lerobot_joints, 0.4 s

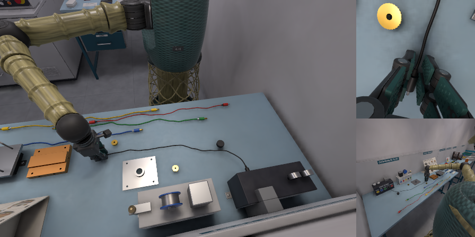R joints 101 63 71 105 -87 -80 122, 712 -381 19, -1 0 -100, 99 16 -1, 14. Torso joints 608. Base. Camera 1010 -97 692, -56 8 -82, 10 99 3
{"j1.pos": 101.0, "j2.pos": 62.5, "j3.pos": 70.8, "j4.pos": 105.3, "j5.pos": -87.0, "j6.pos": -80.1, "j7.pos": 122.1, "grip.pos": 13, "t1.pos": 608.3, "forward.pos": 0.0, "left.pos": 0.0, "turn_left.pos": 0.0}

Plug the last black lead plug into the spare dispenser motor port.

{"j1.pos": 103.3, "j2.pos": 62.5, "j3.pos": 70.9, "j4.pos": 105.8, "j5.pos": -86.2, "j6.pos": -81.6, "j7.pos": 122.6, "grip.pos": 0, "t1.pos": 608.3, "forward.pos": 0.0, "left.pos": 0.0, "turn_left.pos": 0.0}
